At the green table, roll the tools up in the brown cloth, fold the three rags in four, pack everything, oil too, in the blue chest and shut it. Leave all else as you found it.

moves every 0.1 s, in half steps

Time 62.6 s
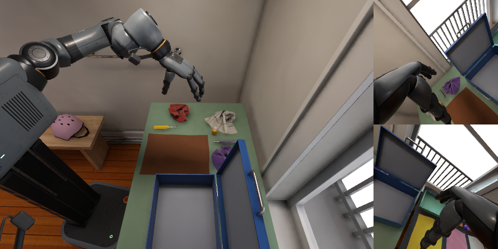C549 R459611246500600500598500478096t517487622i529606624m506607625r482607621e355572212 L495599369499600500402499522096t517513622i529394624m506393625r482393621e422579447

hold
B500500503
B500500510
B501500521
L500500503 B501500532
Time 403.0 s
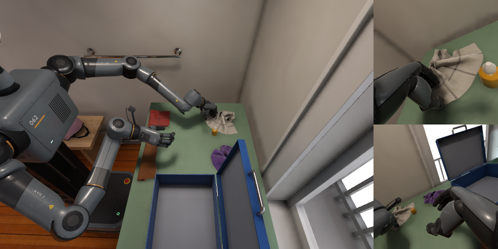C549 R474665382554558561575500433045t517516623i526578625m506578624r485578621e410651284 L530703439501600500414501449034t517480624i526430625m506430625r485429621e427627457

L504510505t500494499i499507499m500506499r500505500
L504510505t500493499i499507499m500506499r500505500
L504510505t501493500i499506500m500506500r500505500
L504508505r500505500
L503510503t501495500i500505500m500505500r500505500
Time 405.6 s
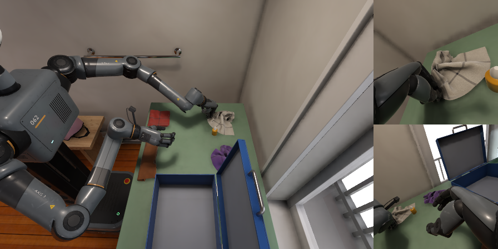C549 R475665382554558561575500433045t517516623i526578625m506578624r485578621e410651284 L532701441501600501414502448000t515463624i523456623m506449625r487453621e427626457

L498476504
L498476501
L498478501
L498478504
L498478504
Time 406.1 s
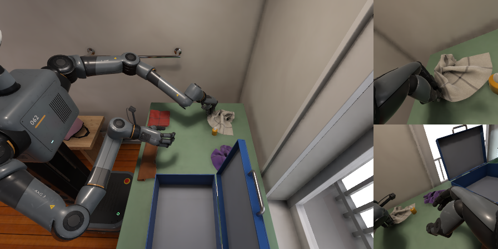C549 R475665382554558561575500433045t517516623i526578625m506578624r485578621e410651284 L531695442501600501414502448000t515463624i523456623m506449625r487453621e426623460

L498482501
L498488501
hold
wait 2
L498498501
L500494503
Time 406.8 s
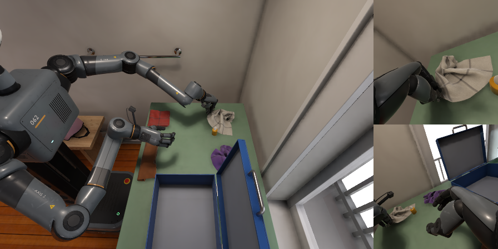C549 R475665382554558561575500433045t517516623i526578625m506578624r485578621e410651284 L531693442501600501414502448000t515463624i523456623m506449625r487453621e426622461

L498488504
L497484505
L496480508502502499500
L496476511
L495470512500502500500
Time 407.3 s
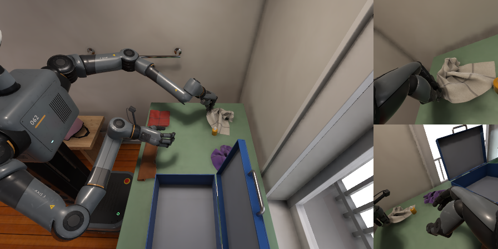C549 R475665382554558561575500433045t517516623i526578625m506578624r485578621e410651284 L530689444502600502414503449000t515463624i523456623m506449625r487453621e425620464

L493466514500502500500
L492462515502504499500e489472522
L490458516
L489454515499502498500
L487454513499502498500
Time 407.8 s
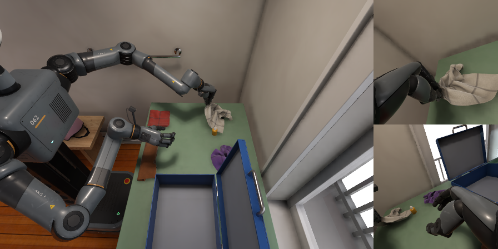C549 R475665382554558561575500433045t517516623i526578625m506578624r485578621e410651284 L528678448503600502413504451000t515463624i523456623m506449625r487453621e421614470

L489456512502502499500
L489456509
L488456507500502500500
L487456506500502500500
L485456504
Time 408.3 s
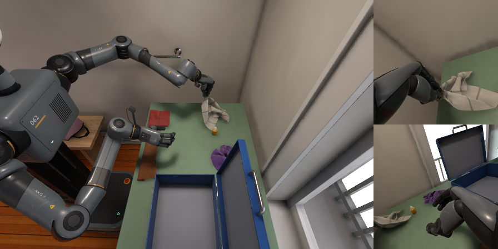C549 R475665382554558561575500433045t517516623i526578625m506578624r485578621e410651284 L525667451504600502412505453000t515463624i523456623m506449625r487453621e417608475

L486454502
L484452500499500498500
L483452498e483474514
L482452500499500498500e485474513
L482452500497500497500e483478514
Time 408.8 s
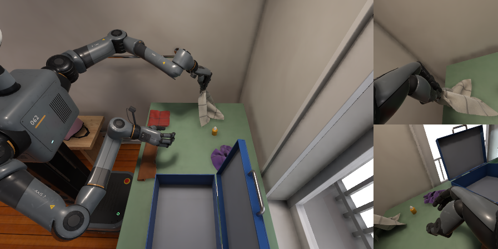C549 R475665382554558561575500433045t517516623i526578625m506578624r485578621e410651284 L521654451506600502412506453000t515463624i523456623m506449625r487453621e413602478

L481452503497500497500e477480516
L478454502496500498500e480482514
L480456501496500498500e477480514
L482456500496502498500
L480458501496502498500
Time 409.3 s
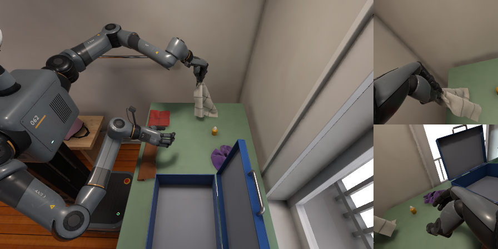C549 R475665382554558561575500433045t517516623i526578625m506578624r485578621e410651284 L516642451508600498412507453000t515463624i523456623m506449625r487453621e408597482

L480460501496500498500
L479466499496500498500
L479468499496500498500
L478470492496500498500
L477472485496498501500
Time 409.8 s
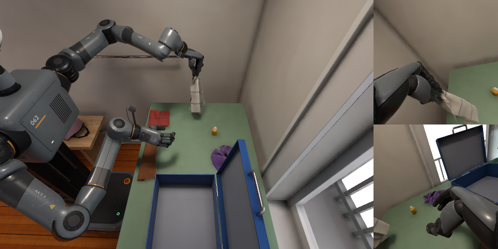C549 R475665382554558561575500433045t517516623i526578625m506578624r485578621e410651284 L511632450511599495412507453000t515463624i523456623m506449625r487453621e402594485

L478474479496496501500
L479474471496496501500
L478476464494496502500
L476478462494496502500
L478482461494496502500
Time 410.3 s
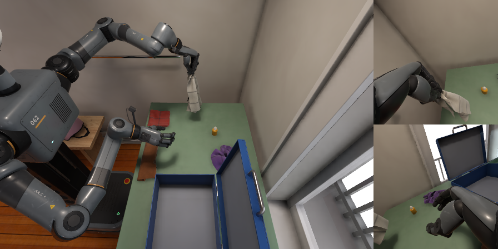C549 R475665382554558561575500433045t517516623i526578625m506578624r485578621e410651284 L504626442510599490414504449000t515463624i523456623m506449625r487453621e401592485

L479484463496496501500
L483488464496496501500
L486490470496496501500
L488492476496496501500
L490494482
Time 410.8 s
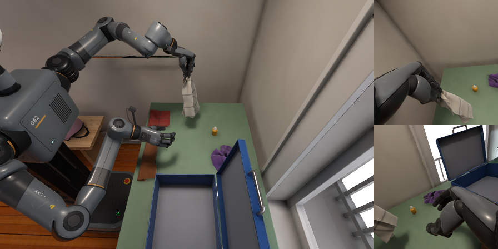C549 R475665382554558561575500433045t517516623i526578625m506578624r485578621e410651284 L500623434510599487416501446000t515463624i523456623m506449625r487453621e403591484

L494496487498500501500
L495498491498500501500
hold
hold
hold
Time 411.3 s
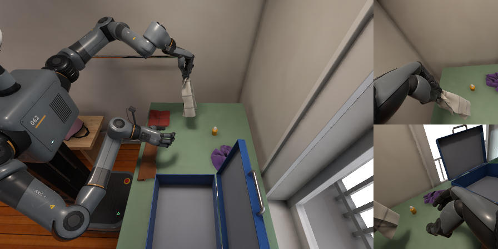C549 R475665382554558561575500433045t517516623i526578625m506578624r485578621e410651284 L499622432509599486416500445000t515463624i523456623m506449625r487453621e403591483

hold
hold
hold
hold
hold
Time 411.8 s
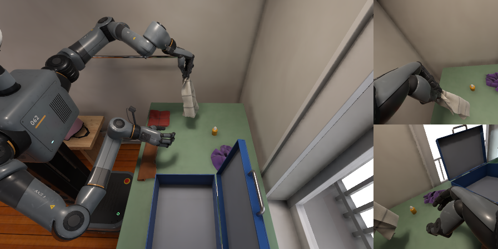C549 R475665382554558561575500433045t517516623i526578625m506578624r485578621e410651284 L499622432509599486416500445000t515463624i523456623m506449625r487453621e403591483

hold
hold
hold
hold
hold
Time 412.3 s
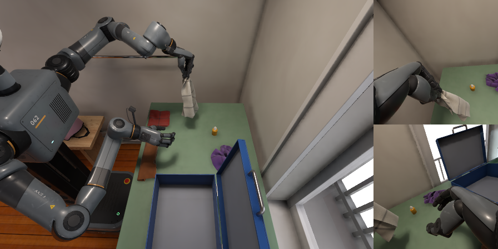C549 R475665382554558561575500433045t517516623i526578625m506578624r485578621e410651284 L499622432509599486416500445000t515463624i523456623m506449625r487453621e403591483

hold
hold
hold
hold
hold
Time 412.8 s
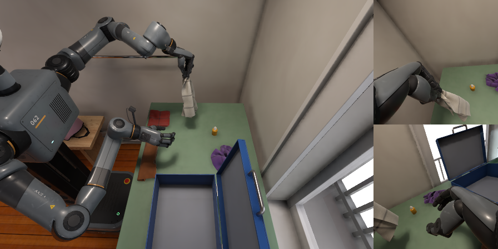C549 R475665382554558561575500433045t517516623i526578625m506578624r485578621e410651284 L499622432509599486416500445000t515463624i523456623m506449625r487453621e403591483

hold
hold
hold
hold
hold
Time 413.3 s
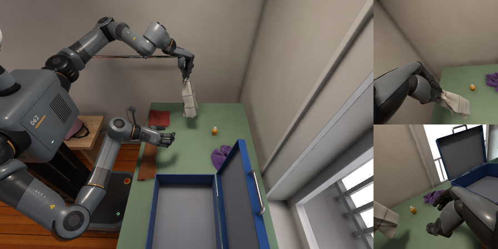C549 R475665382554558561575500433045t517516623i526578625m506578624r485578621e410651284 L499622432509599486416500445000t515463624i523456623m506449625r487453621e403591483

hold
hold
hold
hold
hold
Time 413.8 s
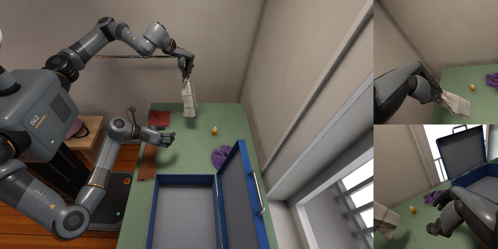C549 R475665382554558561575500433045t517516623i526578625m506578624r485578621e410651284 L499622432509599486416500445000t515463624i523456623m506449625r487453621e403591483

hold
hold
hold
hold
hold
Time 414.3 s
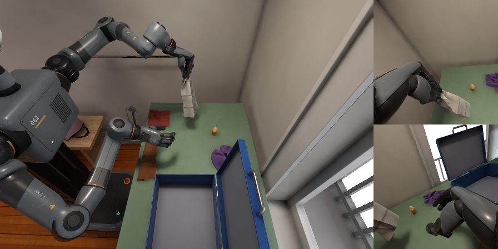C549 R475665382554558561575500433045t517516623i526578625m506578624r485578621e410651284 L499622432509599486416500445000t515463624i523456623m506449625r487453621e403591483

hold
hold
hold
hold
hold
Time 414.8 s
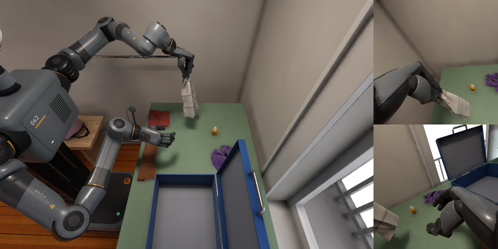C549 R475665382554558561575500433045t517516623i526578625m506578624r485578621e410651284 L499622432509599486416500445000t515463624i523456623m506449625r487453621e403591483

hold
hold
hold
hold
hold
